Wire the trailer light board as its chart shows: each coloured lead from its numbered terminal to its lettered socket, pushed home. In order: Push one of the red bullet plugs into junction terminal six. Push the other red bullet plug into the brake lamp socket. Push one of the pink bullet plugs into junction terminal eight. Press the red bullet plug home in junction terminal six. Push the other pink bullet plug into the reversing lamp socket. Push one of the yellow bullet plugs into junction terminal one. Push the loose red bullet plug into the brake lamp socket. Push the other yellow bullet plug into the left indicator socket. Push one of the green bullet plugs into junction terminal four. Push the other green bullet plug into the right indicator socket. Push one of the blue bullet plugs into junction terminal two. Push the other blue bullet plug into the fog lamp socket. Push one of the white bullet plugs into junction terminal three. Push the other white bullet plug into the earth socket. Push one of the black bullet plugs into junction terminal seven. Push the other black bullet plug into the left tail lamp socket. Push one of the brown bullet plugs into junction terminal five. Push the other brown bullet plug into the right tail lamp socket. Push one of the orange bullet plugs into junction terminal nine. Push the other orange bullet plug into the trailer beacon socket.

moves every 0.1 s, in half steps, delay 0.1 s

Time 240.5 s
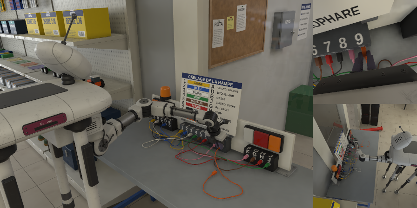C520 R579684574532590529567500426012e476624589

hold
hold
hold
R499500498500500500512
hold
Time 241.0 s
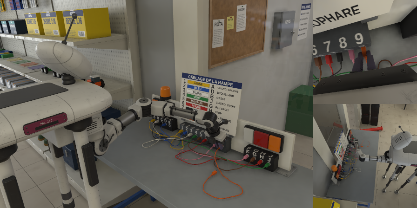C520 R579684574533590529567500426012e476624589

hold
hold
R497494499
R488466490
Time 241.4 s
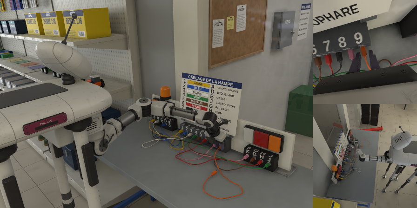C520 R579684573533590529567500426024e476623589

R476434479
R466408468e479442502
R461404459
R459430436
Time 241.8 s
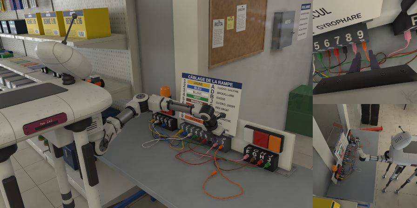C520 R573668567533589530567500425024e472614590

R456464408499498503503e504470487
R456496388e520476477
R458512378499496503500e532486470
R456522374498496501500e540494464
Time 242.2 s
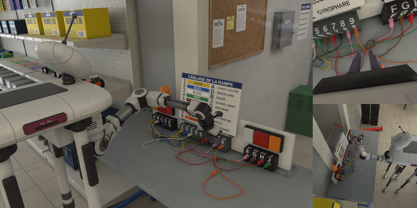C520 R565664550532590530567500426024e473609588

R458522373498496501504e544498460
R462520389e544500458
R469514413499498503500e537502463
R482508451e522502478
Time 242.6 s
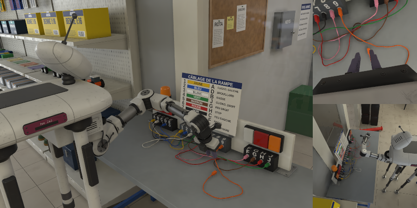C520 R557668526531590530569500428028e481609580

Re507500492
hold
hold
R502500499
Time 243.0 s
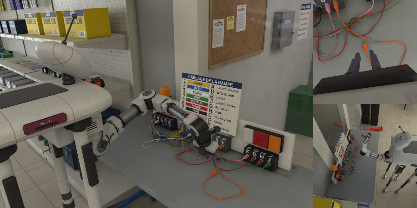C520 R555669522530591530570500428028e484609577

hold
hold
hold
R505524506
R510550511
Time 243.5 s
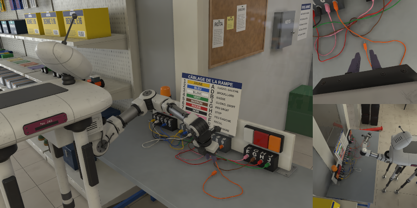C520 R556669522530591530569500428028e484609577

R514568515
R516570514500502500500e507534505
R516566514e506530504
R513558512e504528504
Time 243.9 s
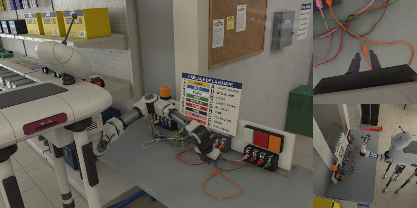C520 R558680524530591530569501428028e486615578

R508548507e505524502
R504538503e502516504
R501526502
R501516502
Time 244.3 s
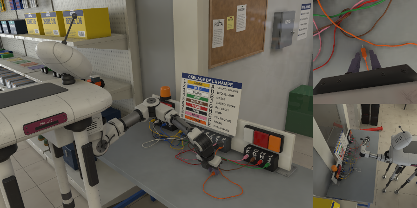C520 R560691526530591529569500428028e487620578

R500508500
hold
hold
R500504500500502500472
hold
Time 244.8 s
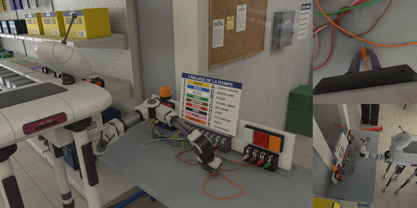C520 R560692526531590529569500428028e487621578

hold
hold
hold
hold
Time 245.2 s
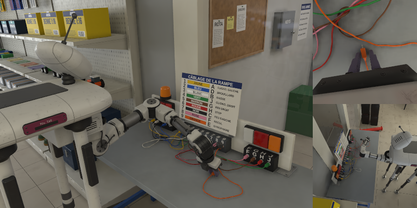C520 R561692526531590529568500427013e487621578

hold
R499504503
hold
hold
R486494489
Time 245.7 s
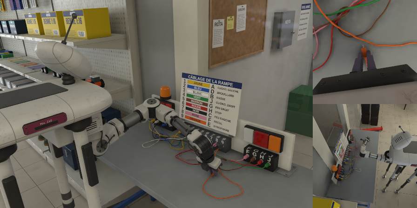C520 R561692526531590529568500427012e487621578

R472482476
R474462475
R484448486e496470496
R496434496e490460498
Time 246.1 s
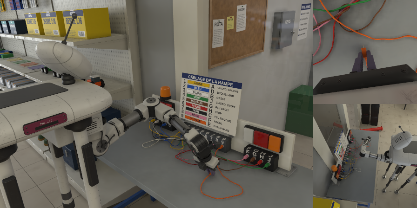C520 R556688522531590529568500427012e487619578

R498426501e488460499
R495420512e479462508
R488422524e470460515
R475442553
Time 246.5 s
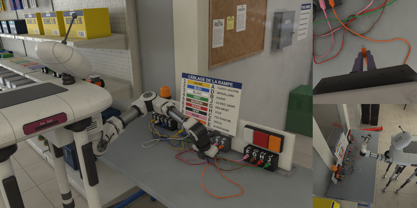C520 R555672523531590529568500427012e484612578

R465468576
R457488591e422494562
R454494595e416498560
R454496595e412500556
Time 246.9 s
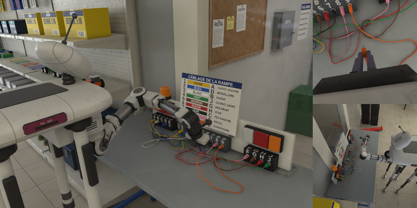C520 R548666538531590529568500427012e472608588

R454496595500500500500e409502551
R453498593e406504545
R453496593e406508541
R454496595e405510535
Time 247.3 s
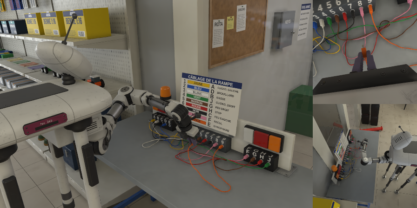C520 R538665558532590529568500427012e453608598

R456496594500500500500e407512529
R455498592e406510523
R453498593e408512518
R454498595e410512512
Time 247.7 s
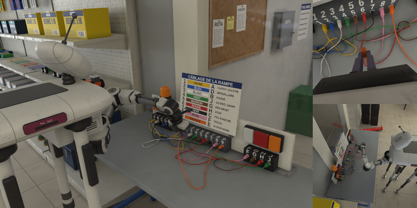C520 R529665577532590529568500427012e434610604

R454496595
R456496594502502499500
R454496595
R454498595e427516497
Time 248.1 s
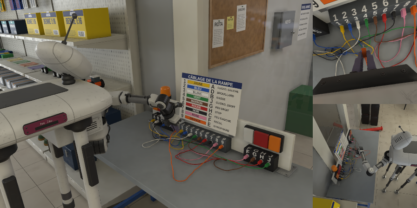C520 R519664596532590529567500426012e416614606

R454498595e434512493
R453498593e440514492
R453496593e442516491
R454496595e451516491
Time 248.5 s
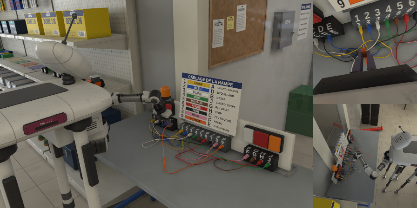C520 R510663615532590529567500426012e402617605

R456498594e458518492
R461508591e468518494
R468520588502502499500e479524497
R486542574e495530503
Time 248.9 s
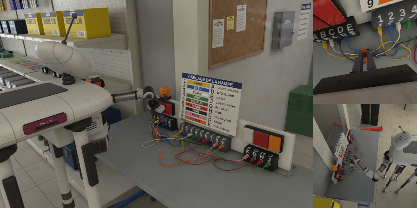C520 R501664634533590529567500426012e393621603

R504560556e511536508
R518568536e521534510
R521564523
R519558515
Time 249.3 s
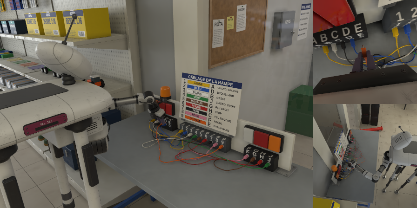C520 R502676645533590529566500425012e394628605

R516548514
R509530509
hold
hold
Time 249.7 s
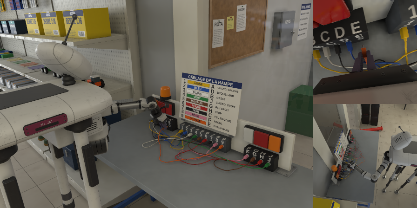C520 R505684648533590530567500425012e398633606

R500498500
hold
hold
R507500510
R514500518
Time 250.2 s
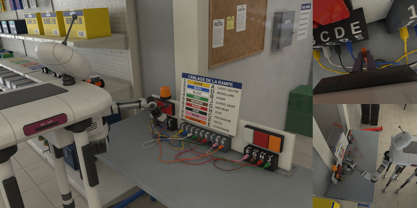C520 R505684648533590530567500425012e398633606

R515502517
R513500513
R512500510
R512500510e513494503
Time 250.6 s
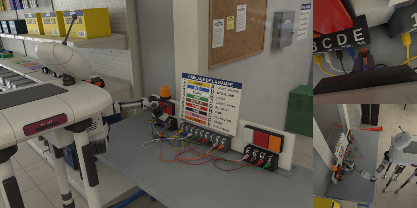C520 R508684651533590530567500425012e402634607

R512500510
R514500511
R515500512
R516500514
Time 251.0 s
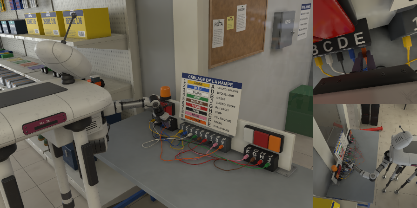C520 R509684652532590529567500426012e403633607

R513500512
R512500510
hold
hold
R504500504
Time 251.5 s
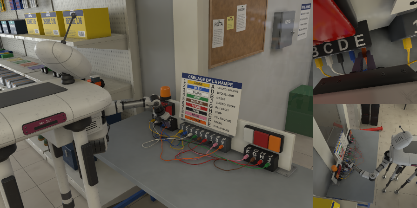C520 R509684653532590529567500426012e405633608

R500500500503500496500
hold
hold
R502500499500500500512
hold
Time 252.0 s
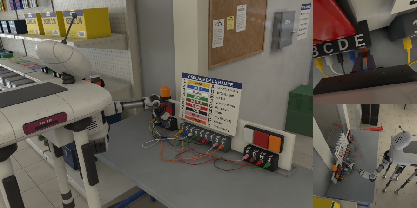C520 R509684653533590529567500426012e404634607

hold
hold
R497494499
R487470491
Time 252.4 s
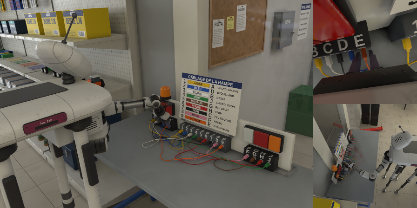C520 R510684653533590529567500426024e404633607

R477440480e474466493
R469418473e465452489
R465408466502500499505e459452485
R462416452505506493500e443464480
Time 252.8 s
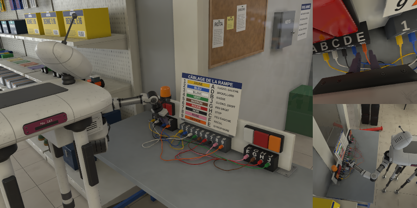C520 R506673649533590530567500426024e400628606

R460430435509512487512e421484473
R457452416514518479500e403508464
R458468400519522475512e394526455
R456476392519524470500e389542444
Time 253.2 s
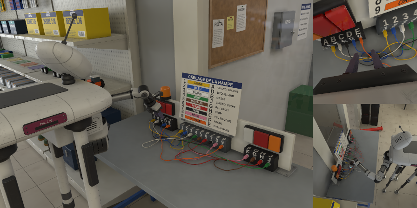C520 R498659636542584533562500421036e385624601

R458476391518526469505
R463478405515522472500
R473482424511518477500
R485490456506512486500
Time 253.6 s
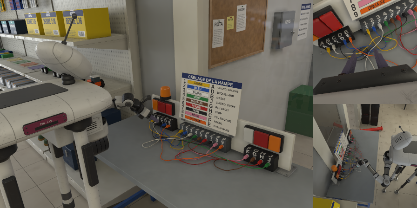C520 R489654615563569535548500412051e364634589

hold
hold
hold
hold
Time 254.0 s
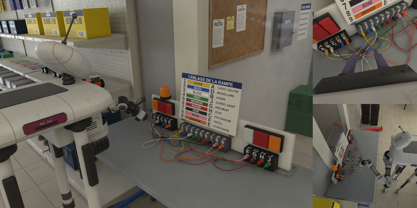C520 R487653610569564534544500410051e359639584

hold
hold
hold
hold
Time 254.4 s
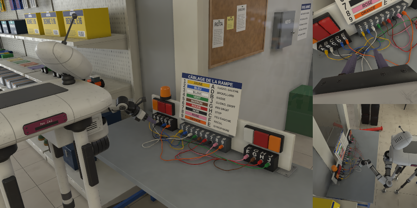C520 R487653610569564533543500410051e359639584

hold
hold
hold
hold
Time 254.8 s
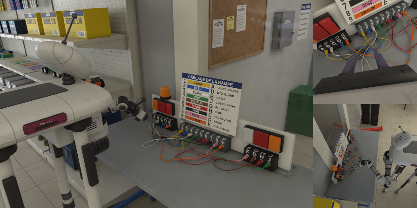C520 R487653610569564533543500410051e359639584

done
